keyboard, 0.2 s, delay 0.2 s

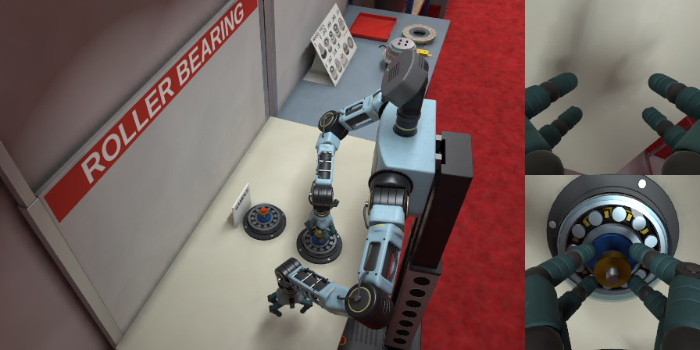R 141 1428 1045, 0 100 0, 70 0 -72, 30, tips 18 -23 131, 19 23 131, -19 23 131, -19 -23 131. L 16 1416 738, 0 100 0, 99 0 12, 59, tips 19 38 120, 19 -38 120, -19 -38 120, -19 38 120. Base. Camera 1499, -4 72 69, 100 5 0

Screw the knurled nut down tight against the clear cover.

R> r1 e6 x11 thumb 0 2 0 index 0 -1 0 middle 0 -1 0 ring 0 1 0
